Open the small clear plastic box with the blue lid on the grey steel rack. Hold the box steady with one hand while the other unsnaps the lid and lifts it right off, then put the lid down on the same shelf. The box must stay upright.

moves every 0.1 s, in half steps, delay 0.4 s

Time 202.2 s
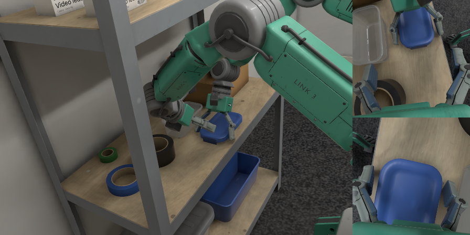C530 R508659483472586458417500555110e583553492 L492638469537574555583500444116e522544394

R509442494
R518420489 L502496500
R528414482500500500506e535438475
R548420469e544432470
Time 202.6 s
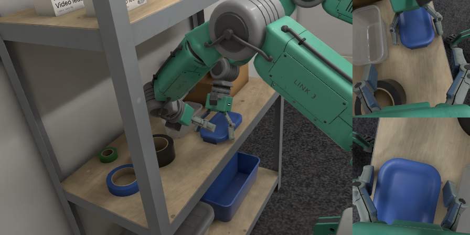C530 R507659483473587458417500555110e582553492 L492638469537574555583500444116e522544394

R565432456e551432472
R570450453500498500500e550440479
R564466459
R541482473
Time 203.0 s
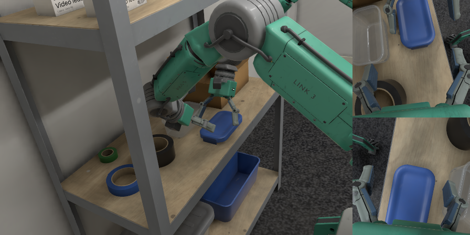C530 R511645481472586458417500556110e589542489 L492638469537574555583500444116e522544394

R516492490
hold
hold
hold
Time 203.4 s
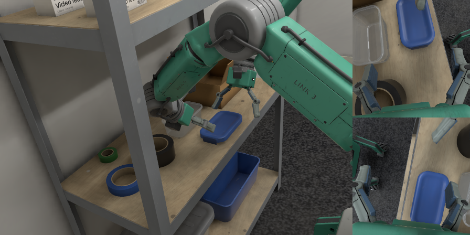C530 R525634471472587459417499555116e600528484 L492638469537574555583500444116e522544395

R502498500
hold
hold
hold
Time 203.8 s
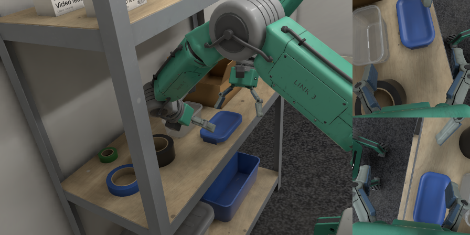C530 R526633471472586458417500555116e601526483 L492638469537574555583500444116e522545395

hold
hold
hold
hold
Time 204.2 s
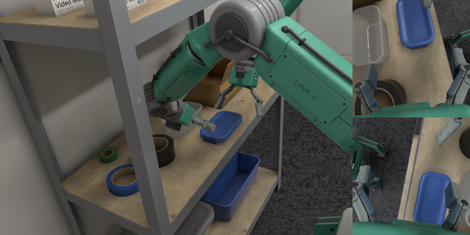C530 R526633471472586458416500555116e601527483 L492638469537574555583500444116e522545395

hold
hold
hold
hold
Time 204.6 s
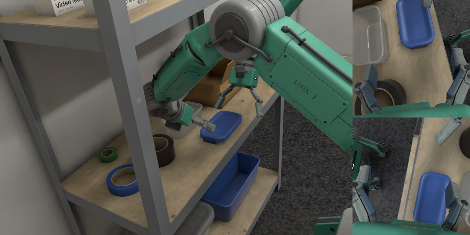C530 R526633471472586458416500555116e601527483 L492638469537574555583500444116e522545395

done
